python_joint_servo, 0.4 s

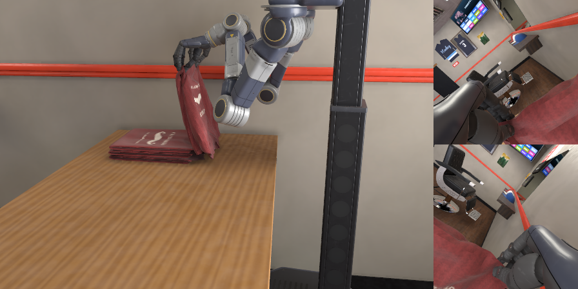R joints 37 33 -41 132 16 -94 17, 474 -172 1144, 40 5 -91, 91 11 41, 0, tips 21 36 125, 22 53 126, 2 48 126, -13 47 122, -27 49 109. L joints -17 36 -33 121 -32 -110 35, 453 28 1144, 41 5 -91, -91 -10 -41, 2, tips 12 -35 125, 21 -51 126, 3 -53 127, -13 -49 122, -28 -49 109. Torso joints 660. Base. Camera -71 1491 1309, 25 -93 -28, -97 -26 0
right.servo_j([0.638, 0.580, -0.721, 2.306, 0.278, -1.634, 0.295])
right.gripper.move(0.000)
right.move_thumb(0.021, 0.036, 0.125)
right.move_index(0.022, 0.053, 0.126)
right.move_middle(0.002, 0.048, 0.126)
right.move_ring(-0.013, 0.047, 0.122)
right.move_little(-0.027, 0.049, 0.109)
left.servo_j([-0.305, 0.626, -0.579, 2.111, -0.560, -1.924, 0.619])
left.gripper.move(0.002)
left.move_thumb(0.012, -0.035, 0.125)
left.move_index(0.021, -0.051, 0.126)
left.move_middle(0.003, -0.053, 0.127)
left.move_ring(-0.013, -0.049, 0.122)
left.move_little(-0.028, -0.049, 0.109)
torso.move(0.660)
base.move(0.000, 0.000, 0.000)

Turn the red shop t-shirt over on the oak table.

right.servo_j([0.633, 0.566, -0.731, 2.250, 0.264, -1.588, 0.281])
right.move_thumb(0.020, 0.073, 0.106)
right.move_index(0.019, 0.028, 0.114)
right.move_middle(0.005, 0.038, 0.119)
right.move_little(-0.027, 0.050, 0.109)
left.servo_j([-0.282, 0.604, -0.560, 2.074, -0.529, -1.867, 0.627])
left.gripper.move(0.000)
left.move_thumb(0.020, -0.075, 0.105)
left.move_index(0.019, -0.028, 0.115)
left.move_middle(0.005, -0.040, 0.119)
left.move_ring(-0.012, -0.047, 0.121)
left.move_little(-0.028, -0.050, 0.109)
